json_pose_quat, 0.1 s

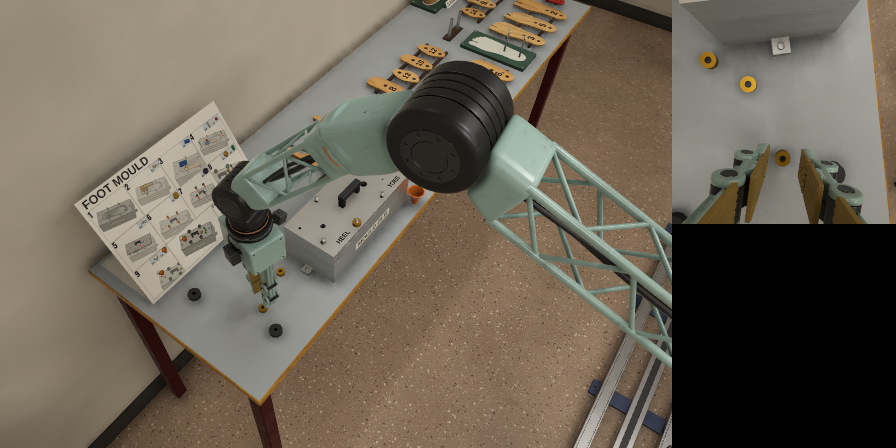R 960 89 74, -1 -1 -100, -96 27 1, 35. Base. Camera 428 548 1187, 36 -50 -79, -81 -59 1
{"arm": {"position": [0.960, 0.089, 0.074], "rotation": [0.008, 0.606, -0.795, -0.002], "gripper": 0.035}, "base": [0.000, 0.000, 0.000]}

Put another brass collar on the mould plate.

{"arm": {"position": [0.963, 0.098, 0.056], "rotation": [-0.001, 0.606, -0.795, -0.002]}}
